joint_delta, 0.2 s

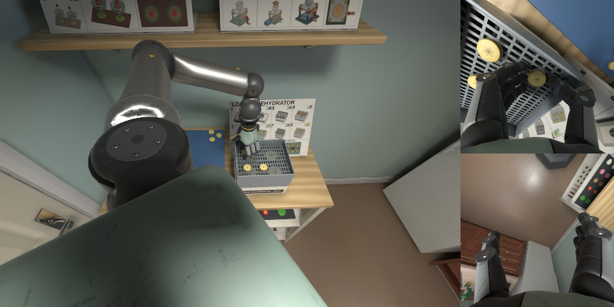R joints -36 139 49 110 -77 36 58, 489 -272 459, 0 0 -100, 0 100 0, 126, tips 0 -75 145, 23 74 147, 0 74 147, -23 74 147. L joints 86 78 -104 109 -73 -7 31, 415 445 166, 0 0 -100, 0 100 0, 38, tips 0 28 145, 23 -26 146, 0 -28 147, -23 -26 147. Torso joints 923. Base. Head 58 52. Camera 95 65 782, 33 52 -79, 85 -53 0

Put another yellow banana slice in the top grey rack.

R500500500501500500500500 L512505510509479507506501t500500500i500499501m500500500r500499500 B500500500
